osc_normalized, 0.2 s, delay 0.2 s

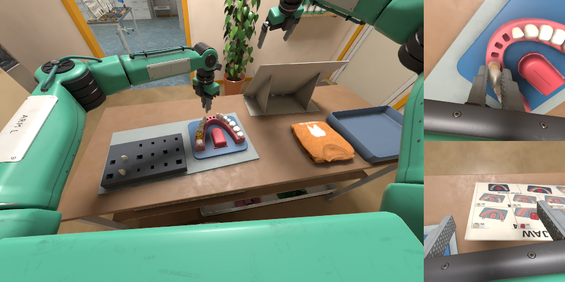R 821 -309 341, 42 -4 -91, 23 -96 15, 110. L 656 -14 140, 1 0 -100, -74 -67 0, 17. Base. Camera 132 -6 546, 62 -4 -78, -6 -100 0

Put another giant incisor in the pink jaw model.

[0.000, 0.000, 0.000, 0.000, 0.000, 0.000, -1.00, 0.003, -0.002, -0.090, 0.000, 0.000, 0.000, 1.00, 0.000, 0.000, 0.000]
